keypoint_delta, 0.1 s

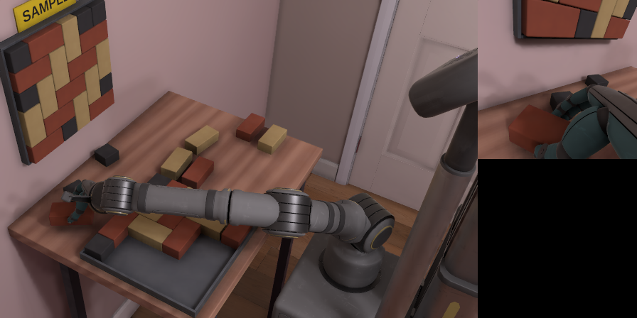R -296 892 826, -56 83 -5, -10 -1 100, 38, tips 13 14 104, 17 65 105, 3 65 105. Base. Camera 940, 5 66 75, 100 -7 0

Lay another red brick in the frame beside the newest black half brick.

R516459498506499501499499470t502525493i500483496m500490497 B500500500
